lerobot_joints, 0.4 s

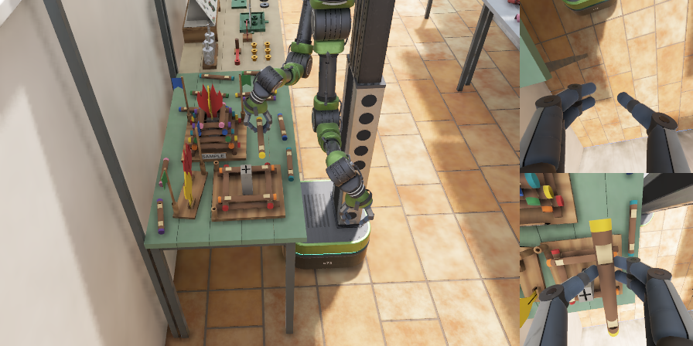R joints -66 24 94 -31 -101 -126, 334 239 1059, -11 -2 -99, -99 -1 11, 18, tips 0 -18 144, 12 17 146, -12 17 146. L joints 90 1 104 -37 -89 -116, 12 633 943, 0 0 -100, -94 35 0, 30, tips 0 24 146, 12 -23 146, -12 -23 147. Torso joints 748. Base. Camera 325 1640 2203, 1 -71 -71, -100 3 -4
{"right_j1.pos": -65.9, "right_j2.pos": 23.6, "right_j3.pos": 94.5, "right_j4.pos": -31.3, "right_j5.pos": -101.0, "right_j6.pos": -126.1, "right_grip.pos": 14, "right_thumb_x.pos": 0.0, "right_thumb_y.pos": -18.1, "right_thumb_z.pos": 144.3, "right_index_x.pos": 11.5, "right_index_y.pos": 16.9, "right_index_z.pos": 145.9, "right_middle_x.pos": -11.5, "right_middle_y.pos": 17.2, "right_middle_z.pos": 146.2, "left_j1.pos": 90.5, "left_j2.pos": 1.2, "left_j3.pos": 103.8, "left_j4.pos": -36.8, "left_j5.pos": -88.8, "left_j6.pos": -115.8, "left_grip.pos": 24, "left_thumb_x.pos": 0.0, "left_thumb_y.pos": 24.4, "left_thumb_z.pos": 145.7, "left_index_x.pos": 11.5, "left_index_y.pos": -22.9, "left_index_z.pos": 146.4, "left_middle_x.pos": -11.5, "left_middle_y.pos": -23.1, "left_middle_z.pos": 146.7, "t1.pos": 747.7, "forward.pos": 0.0, "left.pos": 0.0, "turn_left.pos": 0.0}

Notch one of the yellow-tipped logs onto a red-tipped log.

{"right_j1.pos": -70.1, "right_j2.pos": 30.5, "right_j3.pos": 69.6, "right_j4.pos": -31.7, "right_j5.pos": -87.2, "right_j6.pos": -112.8, "right_grip.pos": 3, "right_thumb_x.pos": 0.0, "right_thumb_y.pos": 2.2, "right_thumb_z.pos": 136.1, "right_index_x.pos": 11.5, "right_index_y.pos": 0.2, "right_index_z.pos": 139.1, "right_middle_x.pos": -11.5, "right_middle_y.pos": -0.1, "right_middle_z.pos": 139.6, "left_j1.pos": 90.5, "left_j2.pos": 1.2, "left_j3.pos": 103.9, "left_j4.pos": -36.8, "left_j5.pos": -88.8, "left_j6.pos": -115.8, "left_grip.pos": 24, "left_thumb_x.pos": 0.0, "left_thumb_y.pos": 24.3, "left_thumb_z.pos": 145.8, "left_index_x.pos": 11.5, "left_index_y.pos": -22.6, "left_index_z.pos": 146.3, "left_middle_x.pos": -11.5, "left_middle_y.pos": -22.7, "left_middle_z.pos": 146.6, "t1.pos": 747.7, "forward.pos": 0.0, "left.pos": 0.0, "turn_left.pos": 0.0}
